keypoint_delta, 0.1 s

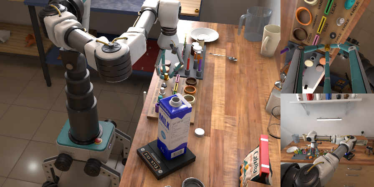R 109 822 1129, 0 100 0, -96 0 29, 25, tips 0 -19 199, 16 10 200, -16 9 200. Base. Camera 1770, 0 63 77, 100 0 0

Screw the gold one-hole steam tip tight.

R500499501491500500508500499t500505500i496497500m505497500
